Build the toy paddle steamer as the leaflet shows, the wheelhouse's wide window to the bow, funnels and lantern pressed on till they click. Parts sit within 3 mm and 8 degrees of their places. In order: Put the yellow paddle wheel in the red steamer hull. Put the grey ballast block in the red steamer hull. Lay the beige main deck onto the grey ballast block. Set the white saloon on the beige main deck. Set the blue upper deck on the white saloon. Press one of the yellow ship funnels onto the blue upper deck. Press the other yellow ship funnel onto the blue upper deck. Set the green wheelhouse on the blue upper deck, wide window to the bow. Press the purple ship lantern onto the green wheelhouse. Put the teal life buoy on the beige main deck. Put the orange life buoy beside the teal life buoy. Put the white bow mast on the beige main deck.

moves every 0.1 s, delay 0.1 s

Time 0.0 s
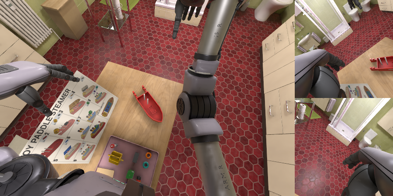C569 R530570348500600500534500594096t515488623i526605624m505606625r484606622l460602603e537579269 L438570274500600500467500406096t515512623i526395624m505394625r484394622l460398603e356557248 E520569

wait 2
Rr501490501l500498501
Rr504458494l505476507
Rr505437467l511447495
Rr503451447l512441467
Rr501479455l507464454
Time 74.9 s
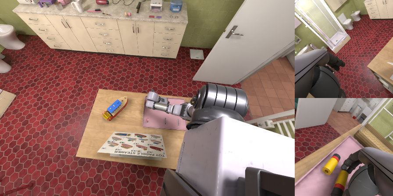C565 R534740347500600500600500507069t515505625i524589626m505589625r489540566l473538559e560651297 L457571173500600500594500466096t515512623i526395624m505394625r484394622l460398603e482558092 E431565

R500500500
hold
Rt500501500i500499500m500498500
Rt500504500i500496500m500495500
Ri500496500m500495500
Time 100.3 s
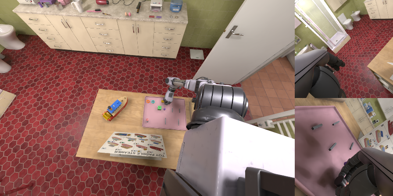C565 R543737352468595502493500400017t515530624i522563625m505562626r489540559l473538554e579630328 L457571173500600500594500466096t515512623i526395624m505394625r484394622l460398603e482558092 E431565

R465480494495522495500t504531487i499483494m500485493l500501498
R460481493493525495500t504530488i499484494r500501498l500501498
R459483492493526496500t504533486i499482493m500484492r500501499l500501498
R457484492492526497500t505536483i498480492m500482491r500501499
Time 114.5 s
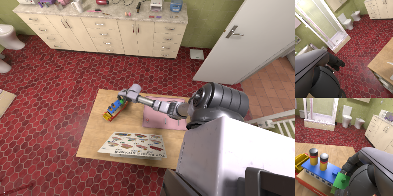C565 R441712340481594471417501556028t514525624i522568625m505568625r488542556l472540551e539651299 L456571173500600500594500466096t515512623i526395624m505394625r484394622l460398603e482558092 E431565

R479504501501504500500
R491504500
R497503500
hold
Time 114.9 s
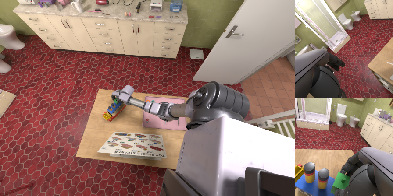C565 R430713340479594473421501561028t514525624i522568625m505568625r488542556l472540551e527649297 L457571173500600500594500466096t515512623i526395624m505394625r484394622l460398603e482558092 E431565

hold
hold
R501501500
R501502499500501500500
R501504499
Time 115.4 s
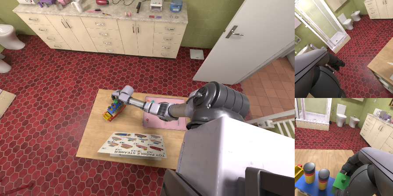C565 R430713340479594473421500561028t514525624i522568625m505568625r488542556l472540551e527649297 L457571173500600500594500466096t515512623i526395624m505394625r484394622l460398603e482558092 E431565

R501505499
R501506500
R501507500
R500507500
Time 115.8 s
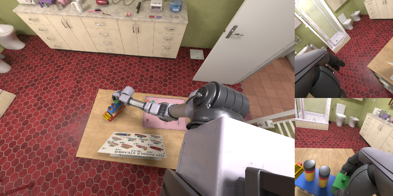C565 R431716340479594473421500562028t514525624i522568625m505568625r488542556l472540551e527650296 L457571173500600500594500466096t515512623i526395624m505394625r484394622l460398603e482558092 E431565

R500506500
R500505500
R501503500
hold
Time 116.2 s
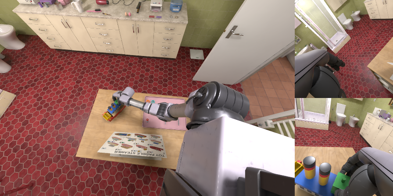C565 R431718340479594473421500562028t514525624i522568625m505568625r488542556l472540551e526649296 L457571173500600500594500466096t515512623i526395624m505394625r484394622l460398603e482558092 E431565

hold
hold
R500500500t505529490i499485496m500485494r500501500
Rt501510498i500495499m500495499
Rt499500500i500501500m500501500r500499500
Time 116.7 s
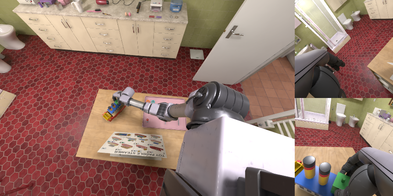C565 R431718340479594473421500562028t515525624i522568625m505568625r488543556l472540551e526649296 L457571173500600500594500466096t515512623i526395624m505394625r484394622l460398603e482558092 E431565

Rt499500500r500499500
Rt500500499i500501500m500501500
hold
Rt500498500i500503500m500503500
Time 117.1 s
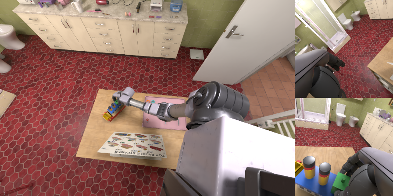C565 R431718340479594473421500562032t514523624i523570625m505570625r488542556l472540551e526649296 L457571173500600500594500466096t515512623i526395624m505394625r484394622l460398603e482558092 E431565

R500499500t500493500i501507500m500507500r500499503l500499502
R500497500t500494500r500499505l500499504
R501493501t500497500i500502500m500502500r500499507l500499504
R504486501501499500500t500501500i500499500r500499506l500499505
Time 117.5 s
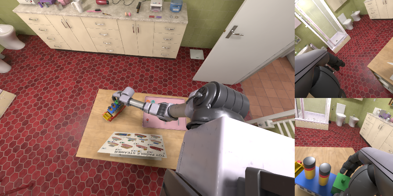C565 R431717340479594473422500562044t514517624i523576625m505576626r489541560l473539554e526649296 L457571173500600500594500466096t515512623i526395624m505394625r484394622l460398603e482558092 E431565

R508479502501497500500r500500505l500499504
R518477501502493500500m500499500r500500503l500499504
R529480500503488501500
R543488497504482501500
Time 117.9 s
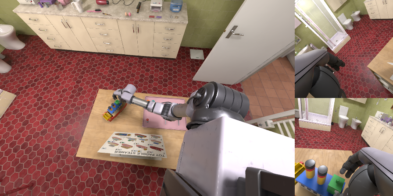C565 R436709341481595474418499557042t515518624i523575625m505575626r489540566l473537559e533651297 L457571173500600500594500466096t515512623i526395624m505394625r484394622l460398603e482558092 E431565

R552496495504477501500
R558505494505474500500
R561510494505473501500
R562513494505473501500
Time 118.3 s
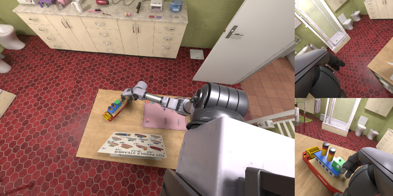C565 R458708339488597477404495526041t515519624i523575625m505575625r489540566l473537560e554650305 L457571173500600500594500466096t515512623i526395624m505394625r484394622l460398603e482558092 E431565

R562513494506473501500
R564513494506472501500
R563514494505472501500
R562515495505472501500
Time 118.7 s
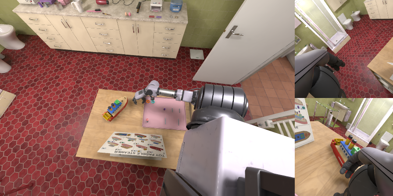C565 R484713337495598482401492487041t515519624i523575625m505575625r489540566l473537560e576640315 L457571173500600500594500466096t515512623i526395624m505394625r484394622l460398603e482558092 E431565

R563516494506472500500
R562517494506473500500
R563518494505473501500
R564521495505473501500
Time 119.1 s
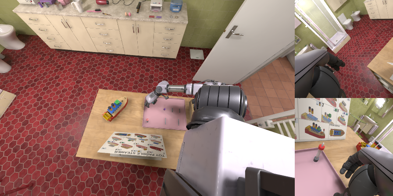C565 R510720335499600490414494449041t515519624i523575625m505575625r489540566l473537560e588629323 L457571173500600500594500466096t515512623i526395624m505394625r484394622l460398603e482558092 E431565

R562522495506474500500
R553523494505477500500
R544522496504481500500
R529517497503487500500
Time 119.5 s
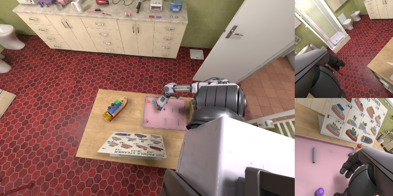C565 R534729333500600498437498422041t515519624i523575625m505575625r489540566l473537560e594624324 L457571173500600500594500466096t515512623i526395624m505394625r484394622l460398603e482558092 E431565

R518512498502492500500
R508507500
hold
hold
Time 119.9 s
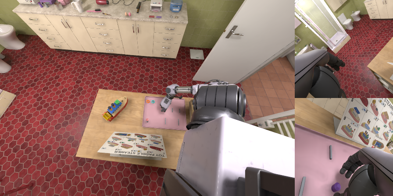C565 R541734333499600500445500416041t515519624i523575625m505575625r489540566l473537560e594626322 L457571173500600500594500466096t515512623i526395624m505394625r484394622l460398603e482558092 E431565

hold
R499502500t500503500i500496500m500496500
R499505500500500499500t500504500i500495500m500495500
R499510500t500504500
R499513500t501502500m500498499
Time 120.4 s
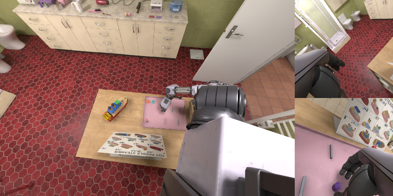C565 R540735333500600500445500417035t515521624i523571625m505571626r489540566l473537560e594627321 L457571173500600500594500466096t515512623i526395624m505394625r484394622l460398603e482558092 E431565

R500512500t501511498i500494499m500494498r500500498l500501498
R500509500t500501500i500499500m500500501r500500501l500501500
Rt500504500i500498500m500498500r500500501
Rt500496501i500503500m500503500l500500501
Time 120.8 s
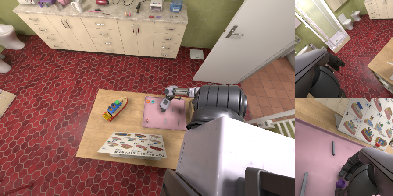C565 R540739333501600500445500417026t515527623i522568625m505568625r489540566l473538559e590631319 L457571173500600500594500466096t515512623i526395624m505394625r484394622l460398603e482558092 E431565

R500500500i500502500m500502500
hold
Rt500501500i500499500m500499500
Rt500504500i500496500m500495500
hold
Rt500504500i500496500m500495500
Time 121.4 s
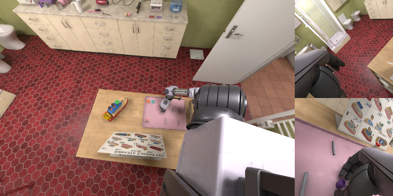C565 R540740333501600500445500417027t515526624i522568625m505568625r489540566l473538560e590631318 L457571173500600500594500466096t515512623i526395624m505394625r484394622l460398603e482558092 E431565

Rt500503500i500496500m500495500
Rt500503500i500496500m500495500
Rt500503500i500496500m500495500
Rt500503500i500496500m500495500
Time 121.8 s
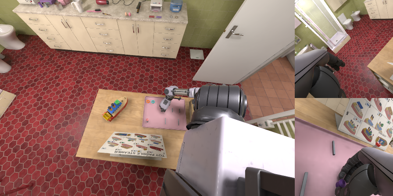C565 R540740333501600500445500417017t515530624i522563625m505561625r489540566l473538560e590631318 L457571173500600500594500466096t515512623i526395624m505394625r484394622l460398603e482558092 E431565

Rt500504500i500496500m500495500
Rt499499500i500495500m500501500
Rt500507498i500497499m500496498r500500499
Rt502522492i499491496m500489494r500500497l500500498
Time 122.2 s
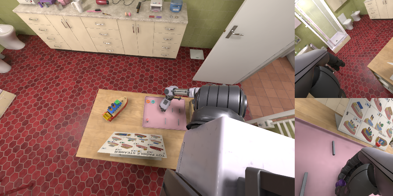C565 R540740333501600500445500417013t515531625i522559626m505558626r489540566l473538560e590631318 L457571173500600500594500466096t515512623i526395624m505394625r484394622l460398603e482558092 E431565

Rt503529488i499488495m500486493
Rt503527489i499488495r500500497l500500497
Ri499487495r500500497
R498497500t503525490r500500497l500500498
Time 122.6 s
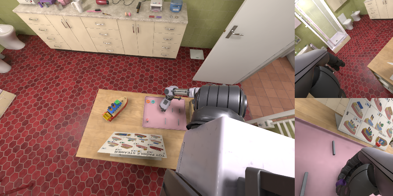C565 R540740333501600500445500417009t515534624i521559625m505558625r489540563l473538557e590631318 L457571173500600500594500466096t515512623i526395624m505394625r484394622l460398603e482558092 E431565

R494492501500502500500r500500497l500500498
R485486502500505500500
R474482503500508500500r500501497l500501498
R460478503500511500500
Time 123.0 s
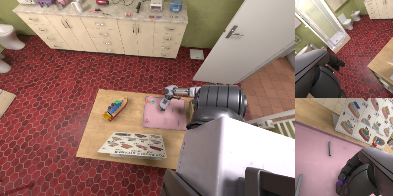C565 R537736333501600500442501419009t515534624i521559625m505558625r489540559l473538555e591630319 L457571173500600500594500466096t515512623i526395624m505394625r484394622l460398603e482558092 E431565

R449475504500515500500r500501498l500501498
R441475504500517500500
R438476505500518500500r500501499l500501498
R437478505500519500500t503529487i499485494m500485492
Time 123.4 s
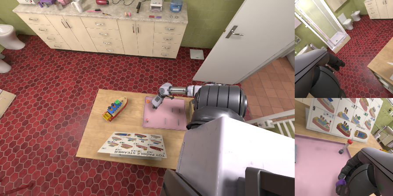C565 R518727334501600500427501431009t515534624i521559625m505557625r488541557l472539553e589630321 L457571173500600500594500466096t515512623i526395624m505394625r484394622l460398603e482558092 E431565

R437479505500519501500t503528488i499486494m500485493r500501499
R438481504500519501500t503529487i499485494m500485492r500501499
R436481505500519500500t504532485i499483493m500483491
R434482505501520500500t505535483i499482492m500481490
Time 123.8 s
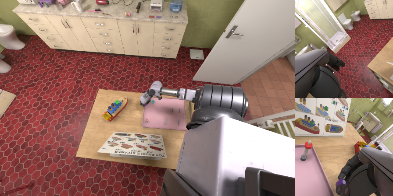C565 R492718336501600499412500453009t515534624i521559625m505557625r488543556l472540551e578639316 L457571173500600500594500466096t515512623i526395624m505394625r484394622l460398603e482558092 E431565

R436484505501519500500
R436486504500519500500
R434487505500520500500
R436489505501519500500
